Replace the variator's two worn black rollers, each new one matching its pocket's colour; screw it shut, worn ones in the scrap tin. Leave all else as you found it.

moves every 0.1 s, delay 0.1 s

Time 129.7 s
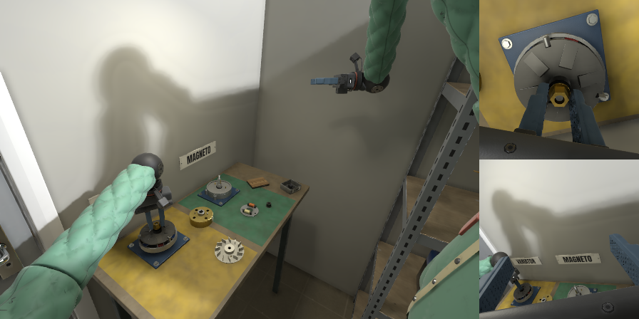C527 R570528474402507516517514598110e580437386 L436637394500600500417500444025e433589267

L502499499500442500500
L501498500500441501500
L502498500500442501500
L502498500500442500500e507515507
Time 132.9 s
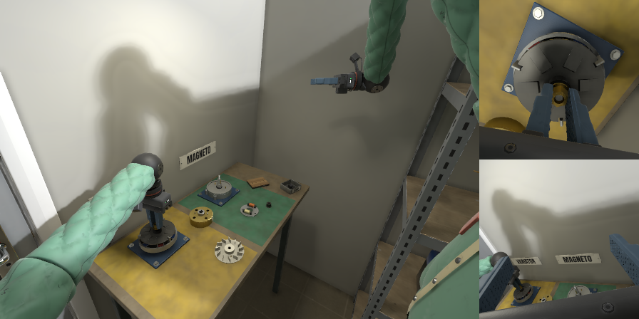C527 R570528474402507516517514598110e580437386 L436637394500600500410500544016e431584267

L502498500500554500500
L502498500500555500500
L502498500500554500500
L502498500500553500500e499493507
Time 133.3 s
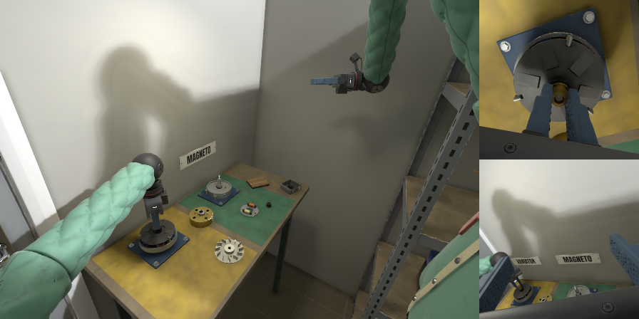C527 R570528474402507516517514598110e580437386 L436637394500600500466500594016e430580267

L502498500500554500500
L502498500500555500500
L502498500500553500500e499493506
L502498500500554500500
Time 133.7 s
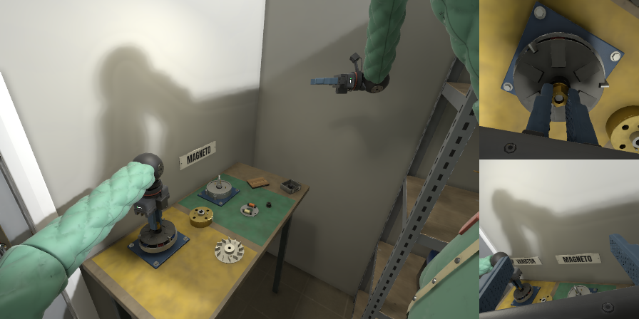C527 R570528474402507516517514598110e580437386 L436637394500600500541500591016e429577267

L502498500500554500500
L502498499500552500500
L502498499500548500500
L502498499500534500500e500496507
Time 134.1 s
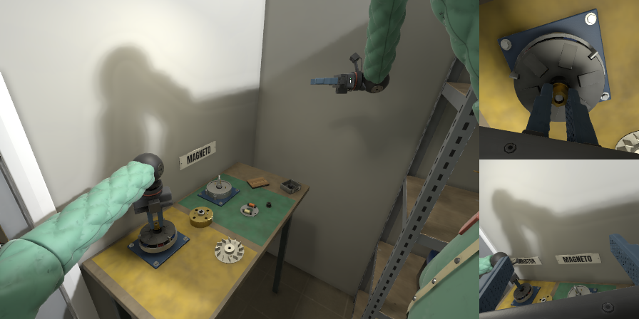C527 R570528474402507516517514598110e580437386 L436637394500600500592500538016e429573267

L502498499500518500500
hold
hold
L502498499500499500510
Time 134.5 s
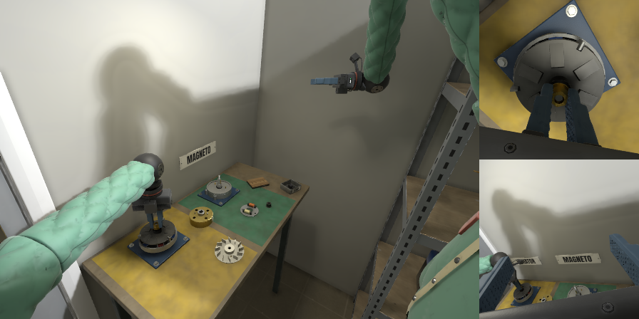C527 R570528474402507516517514598110e580437386 L436637394500600500599500515016e428572267

L502498499500499500509
hold
L501498500
L501499501500497500500
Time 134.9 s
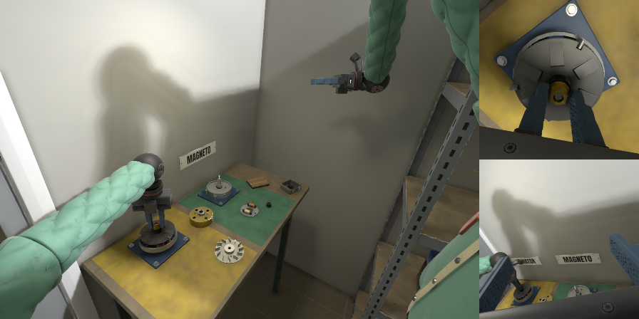C527 R571528474402507516517514598110e580437386 L436637394500600500599500516025e428572267

L501499501500482500500
L501499500500464500500
L501498499500451500500
L501498499500445500500e503510506
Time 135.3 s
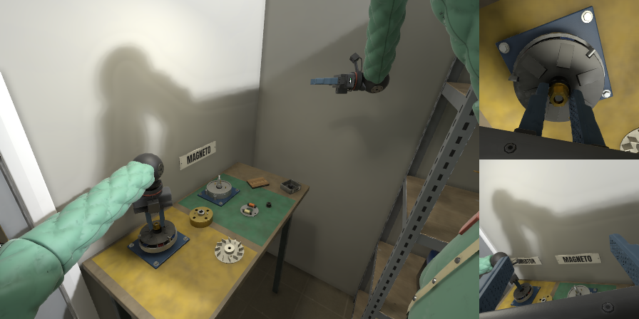C527 R570528474402507516517514598110e580437386 L436638394500600500582500557025e429574267

L501498500500443500500
L502499500500442500500e503509507
L502499500500442500500
L501497500500442500500
